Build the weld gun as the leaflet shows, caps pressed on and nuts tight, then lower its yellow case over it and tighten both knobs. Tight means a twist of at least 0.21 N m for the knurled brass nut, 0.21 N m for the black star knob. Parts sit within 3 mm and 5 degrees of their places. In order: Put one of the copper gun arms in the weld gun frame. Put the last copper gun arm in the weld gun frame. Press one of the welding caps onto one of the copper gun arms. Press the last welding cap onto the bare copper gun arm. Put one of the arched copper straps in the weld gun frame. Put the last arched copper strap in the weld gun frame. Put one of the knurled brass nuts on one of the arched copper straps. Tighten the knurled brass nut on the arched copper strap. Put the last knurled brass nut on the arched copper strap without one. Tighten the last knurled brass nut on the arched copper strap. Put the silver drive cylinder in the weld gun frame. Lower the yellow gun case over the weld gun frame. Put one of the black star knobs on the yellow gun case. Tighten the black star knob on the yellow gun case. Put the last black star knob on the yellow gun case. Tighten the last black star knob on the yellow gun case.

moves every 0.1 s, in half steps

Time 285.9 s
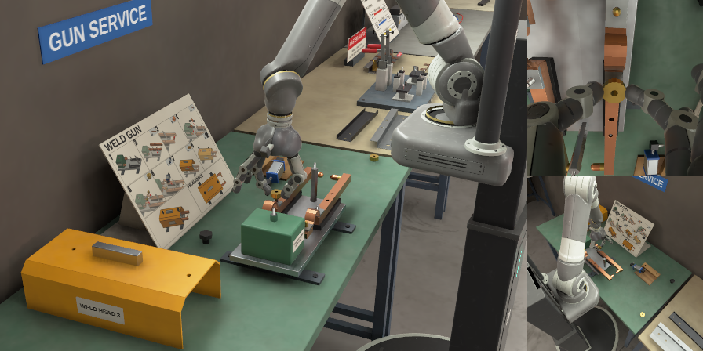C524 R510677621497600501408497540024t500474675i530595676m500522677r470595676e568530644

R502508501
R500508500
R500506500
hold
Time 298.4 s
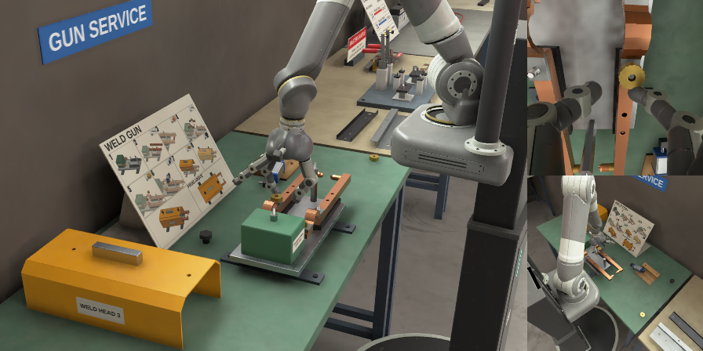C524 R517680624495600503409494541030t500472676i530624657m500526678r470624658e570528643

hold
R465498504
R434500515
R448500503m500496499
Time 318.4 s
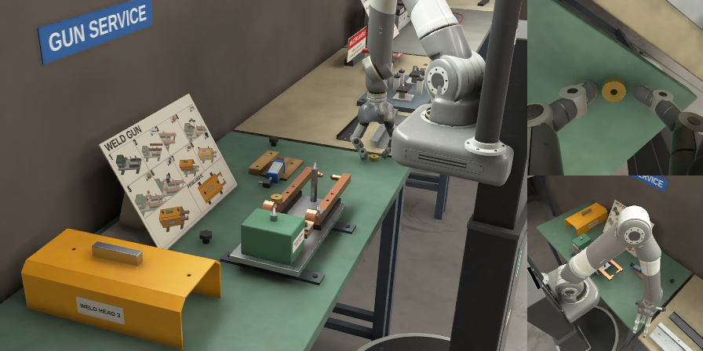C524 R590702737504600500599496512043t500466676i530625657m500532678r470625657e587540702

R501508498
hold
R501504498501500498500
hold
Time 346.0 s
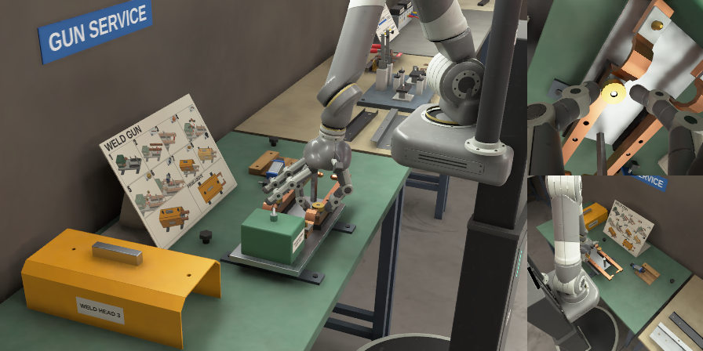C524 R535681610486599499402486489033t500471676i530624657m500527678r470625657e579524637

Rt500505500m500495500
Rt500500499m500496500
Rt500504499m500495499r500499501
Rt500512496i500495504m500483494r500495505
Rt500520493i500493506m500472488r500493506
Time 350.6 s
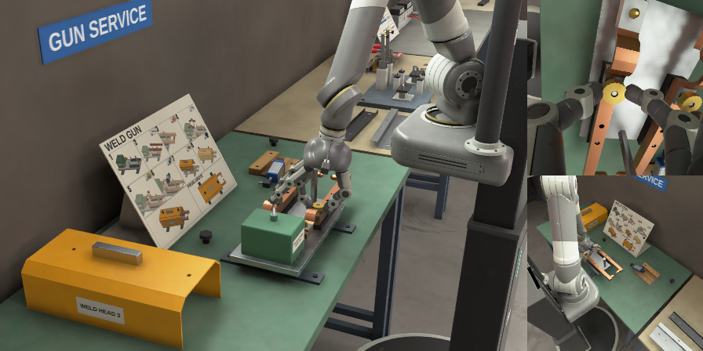C524 R536681610487599503404487526023t500475675i530606671m500521678r470606670e581524633

R499500497500562500500i500495503r500492505
R499500497500564500500i500494504r500492504
R499498497500560500500i500497502r500495502
R498498499500538500500i500499501r500497501
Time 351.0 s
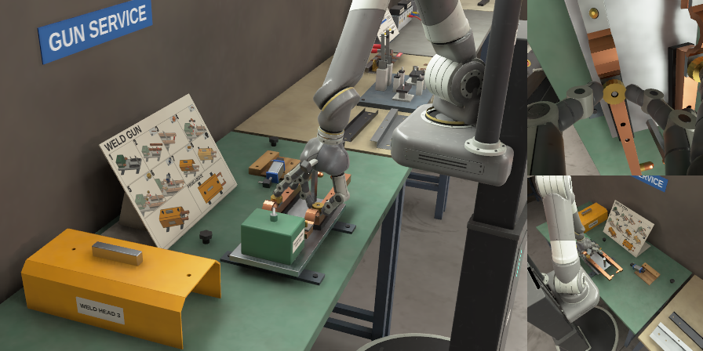C524 R535681610490599508425487565023t500475675i530603673m500521678r470598675e581524628

Ri500501499r500497501
Ri500502499
hold
Rt500515494i500500499m500476490
Rt500505498i500498501m500492497r500501500
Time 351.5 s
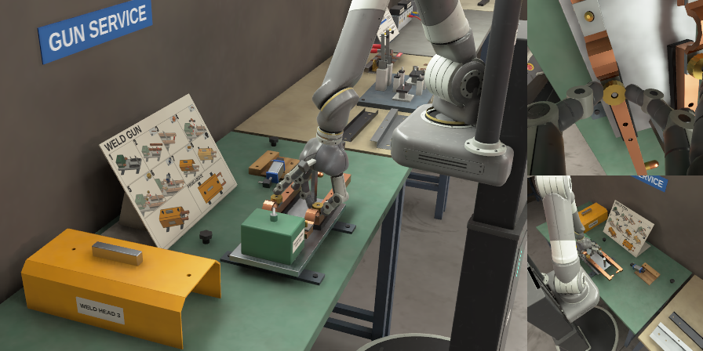C524 R535681610490599508426487566023t500475675i530605673m500521678r470595676e581525627

R502500501502494501500t500499500i500498501m500501500
R501500503502468501500t500498500m500502500
R501500503499440502500t500497500m500503500
R501500503499428502500t500496500m500503500
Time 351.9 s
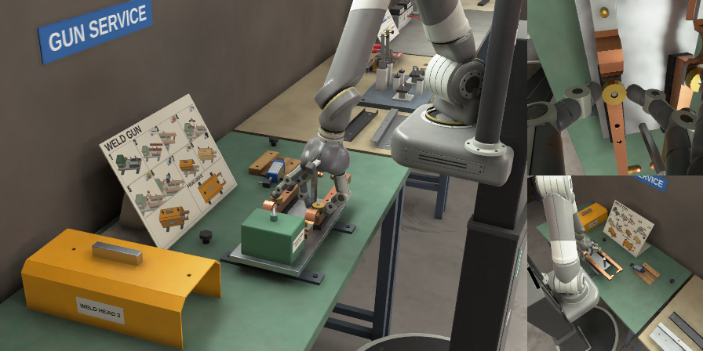C524 R535681610488599506412486546028t500472675i530603673m500524678r470597676e581524629

R499498502500426500500
R500500500500428500500e488500543
R499502502500436500500t500501500i500501499m500502500r500503498
R499500502500462500500t500501500i500511492m500502500r500515491
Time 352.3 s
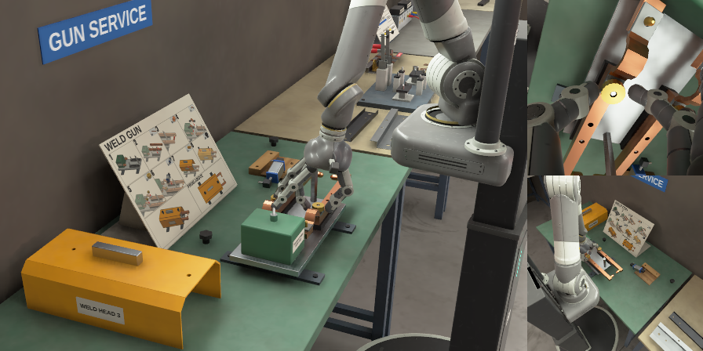C524 R535681610486599499401486494034t500469675i530603673m500526678r470597675e580524637

Ri500516488m500502500r500517490
Rt500499500i500514490r500516490
Rt500499500i500512491r500513491
Rt500503500i500508493m500495500r500512490
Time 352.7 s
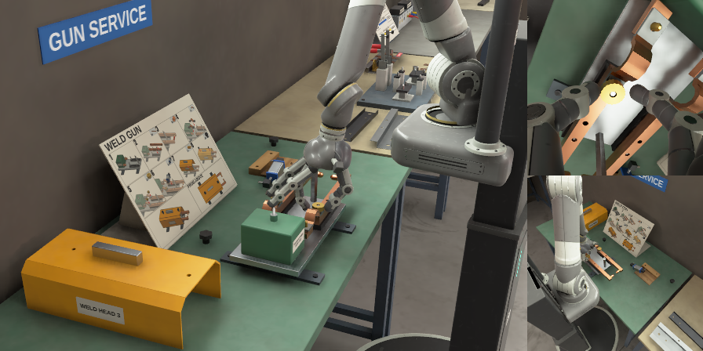C524 R535681610486599498402486488035t500470675i530620661m500528678r470616664e580524638

Rt500510500
Rm500495500
Rt500499500i500502499m500495500
R497500501t500501499m500498499
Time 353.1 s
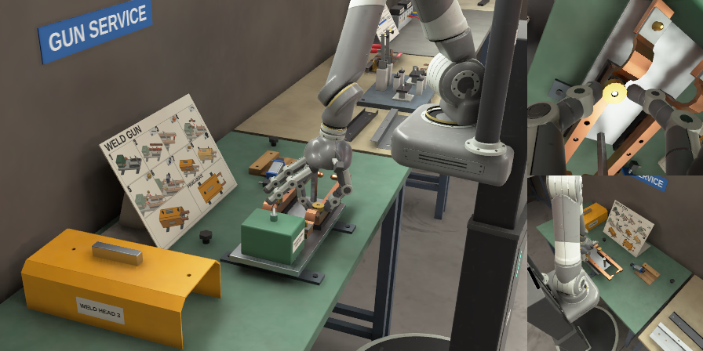C524 R536681610486599498402486489026t500474676i530624657m500523678r470624657e580524638

Rt500509497i500497503m500487496r500499501
Rt500518494i500493506m500477491r500497503
Rt500523491i500493506m500471486r500494505
R500500500500502500500i500492506m500472487r500492506
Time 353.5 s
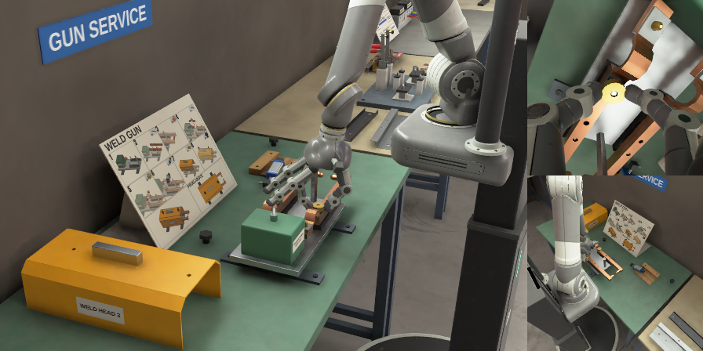C524 R536681610486599498402486489023t500474676i530620661m500521677r470622659e579524638

R500500500500514500500t500522492i500492506m500471487r500492506
R500500500498530499500i500492506r500492506
R498500499500546500500i500492505r500492505
R498500499500556500500i500492505r500492505
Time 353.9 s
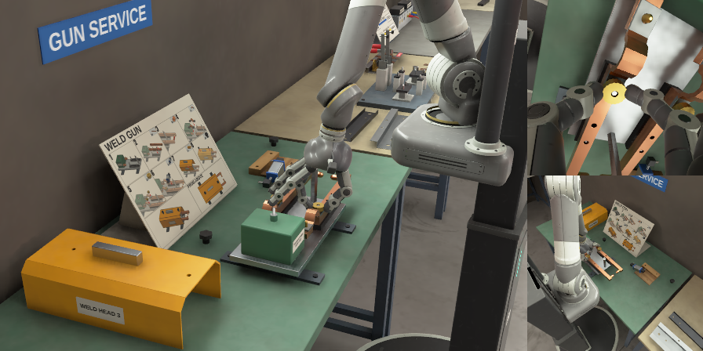C524 R536681610487599501401486510023t500475675i530611668m500521677r470612666e580524635

R499498497500562500500i500492505r500492505
R499498497500564500500i500492505m500470486r500494504
R499500502500566500500i500492505r500494504
R502500505500560500500r500494504
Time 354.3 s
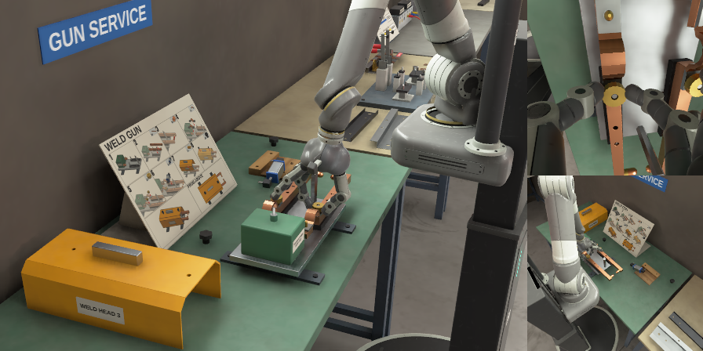C524 R535681609489599507417487554022t500475675i530601674m500521678r470604671e581524629

R501500503500538500500i500497501r500493504
Ri500499500r500493504
R501500503
Ri500497501
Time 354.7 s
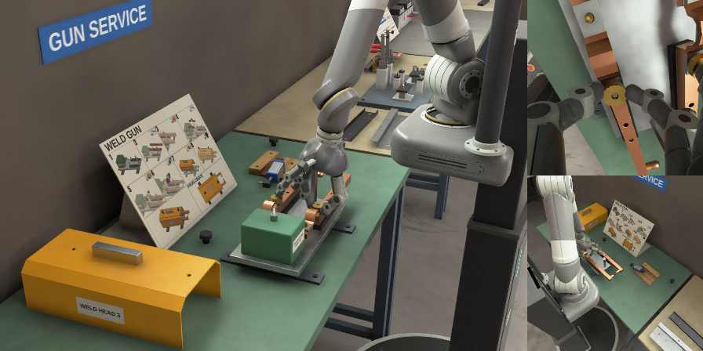C524 R535681609490599508427487567023t500475675i530598675m500521678r470596676e580525628

Rt500516494i500498501m500477490
Rt500505498i500499500m500492497r500501500
Rt500499500i500501499m500501500r500501499
Rt500498500m500502500r500501499
Rt500497500m500503500
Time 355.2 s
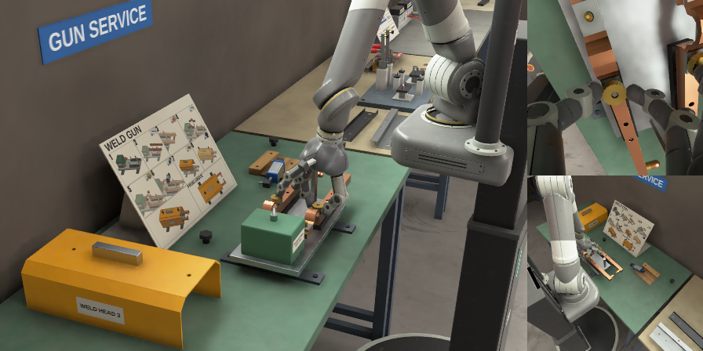C524 R535681610490599508427487567026t500474676i530597675m500523678r470596676e581525628

Rt500496500i500501500m500503500
Rm500503500
hold
Ri500512494m500502500r500513493
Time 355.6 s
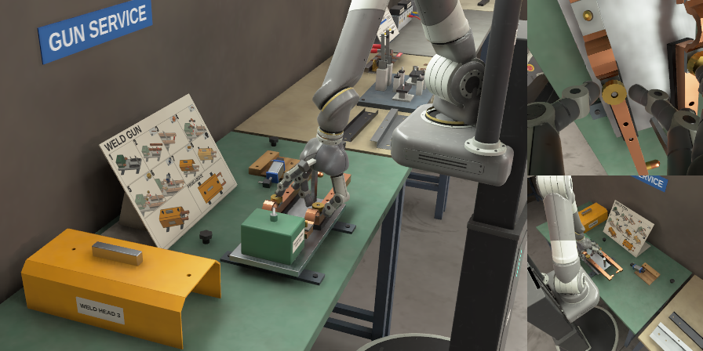C524 R535681610490599508427487567034t500470676i530599675m500527678r470596675e581525628

Ri500516490m500502500r500520488
Ri500519487r500520488
Ri500515489r500516489
Ri500511492r500510492
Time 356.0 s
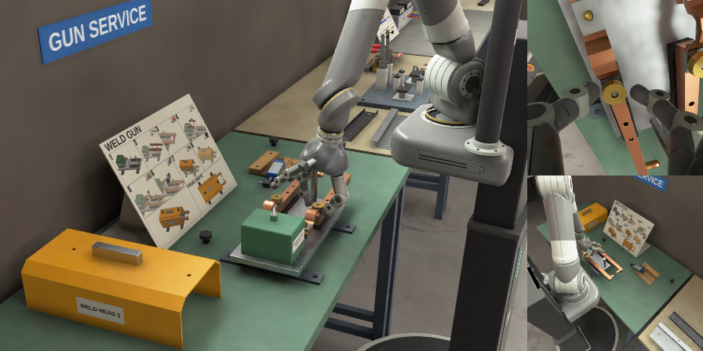C524 R535681610490599508427487567036t500469676i530620661m500528678r470620661e581525628

R499494502t500496500i500506495m500504500r500506495
R499470508500502500500t500487500m500513500
R492448518498508504500t500480500i500502498m500520500r500504496
R468454547494520508500t500474500m500526500r500502498
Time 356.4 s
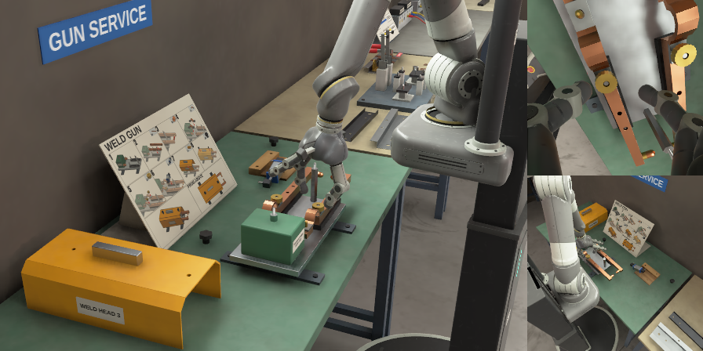C524 R534674613488599508430486570063t500456676i530622660m500542678r470623658e586522632

R444474573491530511500t500472500i500504496m500527500
R431490592490534513500t500469500m500528500r500503497
R436496601491536516500t500475500m500526499
R447500606495536517500t500483500i500504496
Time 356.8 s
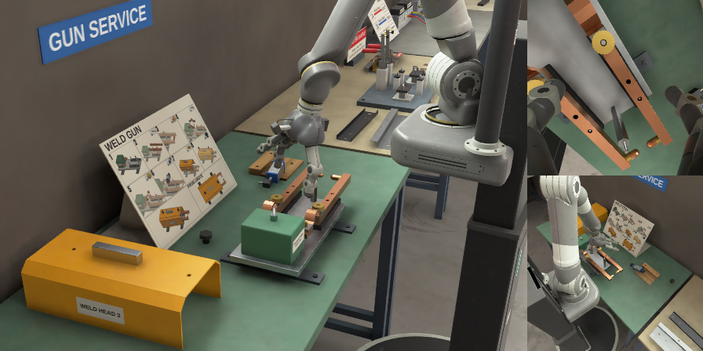C524 R520671634480598505453486587128t500425677i530622660m500576679r470622659e587521639

R452502608495536517500t500490499i500503497
R458506610496536518500t500493500
R465510614498536519500t500495499m500501500
R471514614500538520500
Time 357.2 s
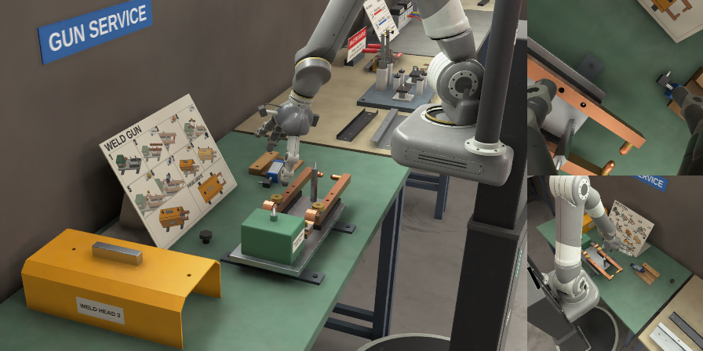C524 R511673658469595509481485597141t500417676i530621660m500581678r470622659e582522645

R478518615500538520500t500500499i500503497
R484524615502538521500
R493528615504540521500
R509532604506540522500i500503497
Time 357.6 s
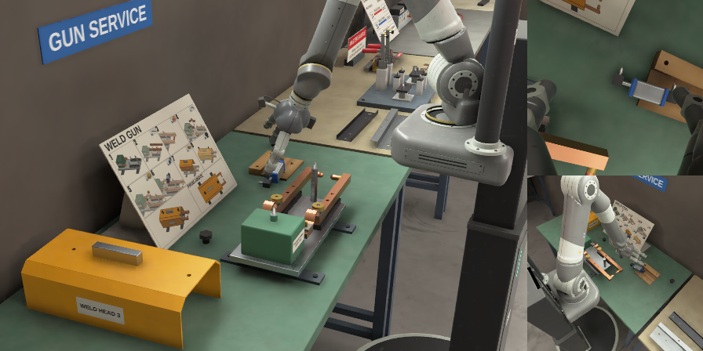C524 R508679684460589520513484598141t500417675i530620661m500581678r470622659e573527647

R523536591506538520500t500499500
R523542571508530517500i500503497
R513548554508522512500i500503497e428554486
R502550529504512506500i500506494
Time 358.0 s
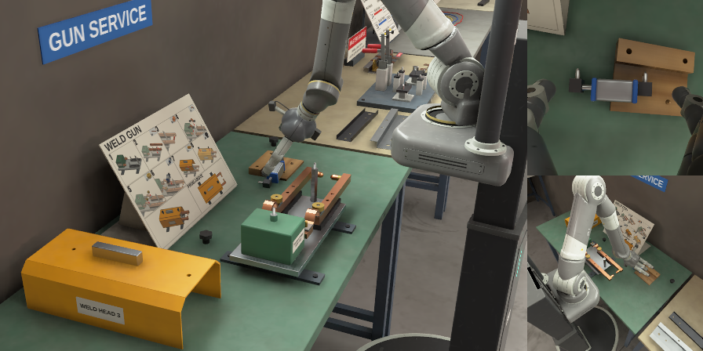C524 R512688699456584532535483592142t500416675i530618663m500581678r470622659e559536647

R496544509
R497524503i500507494
R499508497
Ri500503497
